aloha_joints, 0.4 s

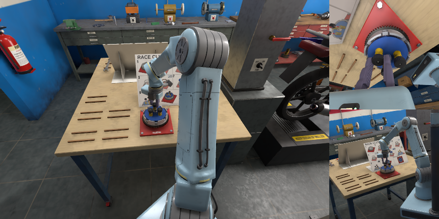R joints 50 28 30 105 -34 60 -135, 487 -223 107, 0 0 -100, -96 -29 0, 24. Torso joints 456. Head -40 42. Camera 3 131 611, 57 -48 -67, -64 -76 0
[0.868, 0.492, 0.526, 1.826, -0.591, 1.053, -2.353, 0.34, 0.456, -0.700, 0.732]

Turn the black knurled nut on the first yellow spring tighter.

[0.698, 0.470, 0.318, 1.812, -0.459, 1.035, -1.565, 0.21, 0.456, -0.697, 0.733]
